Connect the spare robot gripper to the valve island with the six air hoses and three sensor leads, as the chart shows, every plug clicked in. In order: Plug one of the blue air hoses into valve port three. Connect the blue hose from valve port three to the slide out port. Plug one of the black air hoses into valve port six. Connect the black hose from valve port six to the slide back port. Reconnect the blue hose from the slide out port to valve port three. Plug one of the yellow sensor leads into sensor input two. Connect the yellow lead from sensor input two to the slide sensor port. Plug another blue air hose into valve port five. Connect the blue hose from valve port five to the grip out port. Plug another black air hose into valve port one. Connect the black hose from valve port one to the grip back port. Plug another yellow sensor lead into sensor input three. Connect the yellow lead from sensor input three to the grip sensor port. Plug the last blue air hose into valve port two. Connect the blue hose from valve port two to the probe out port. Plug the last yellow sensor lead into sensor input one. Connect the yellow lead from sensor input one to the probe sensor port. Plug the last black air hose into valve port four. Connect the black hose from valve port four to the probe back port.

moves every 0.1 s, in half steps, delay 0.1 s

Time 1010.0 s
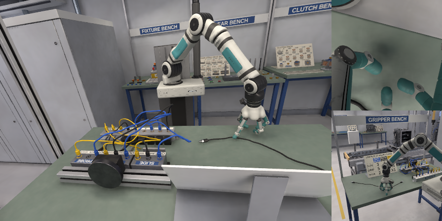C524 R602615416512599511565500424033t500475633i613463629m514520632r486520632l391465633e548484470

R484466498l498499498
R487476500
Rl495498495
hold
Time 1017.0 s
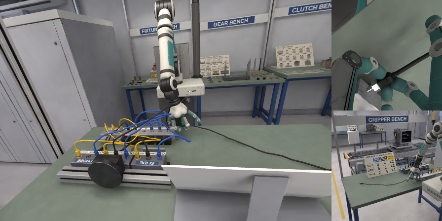C524 R514610424523597496483500401013t500485633i590471645m508512631r492511631l400467640e505464483

R481512508m498492496r502493497
R477504508
R482498504
R490494500
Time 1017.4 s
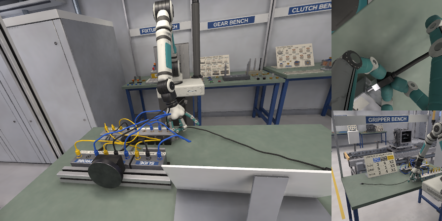C524 R511611425524597497483501401013t500485633i590471645m509511631r493511631l400467640e503465482

R492492497
R491490496
R490486497
R488486499
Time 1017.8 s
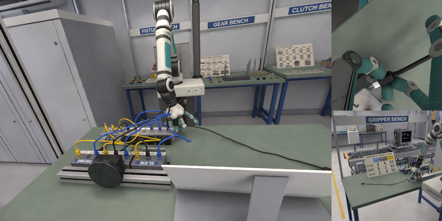C524 R510610425524597497483501401012t500485632i590471645m509511631r493511632l400467640e503464483

R491490498
hold
Rt500512492m494492494r505493494
hold
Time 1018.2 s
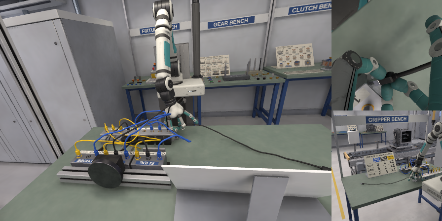C524 R509609425524597497483501401012t500485632i590471645m508511631r493511632l400467640e503464484

R494496501
R496494502
R495494504t500512491r504491493
R494492505
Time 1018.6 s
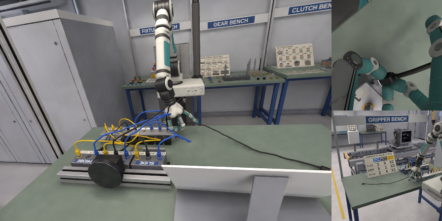C524 R509608425524597497483501401011t500486633i590471645m507511631r494512632l400467640e503464484

R492492504
hold
hold
R496496502
